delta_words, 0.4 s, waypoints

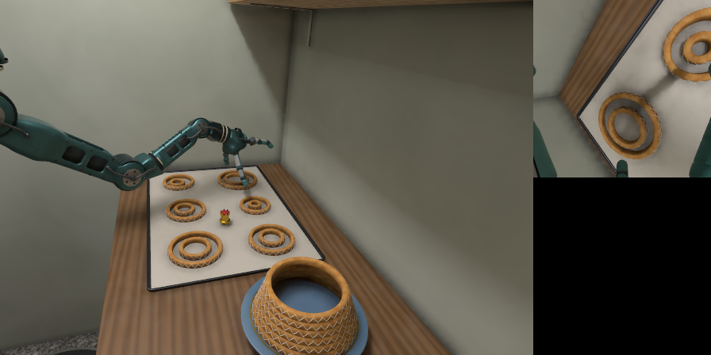R -33 478 1089, 49 84 23, -76 54 -37, 148, tips 0 -108 135, 95 55 137, -94 54 137. Base. Camera 583, 3 43 90, 100 -7 0

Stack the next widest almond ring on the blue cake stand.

R left 11 down 17 away 80 tipaway 3 ccw 7 tipright 4i500500500m501500501 B500500500
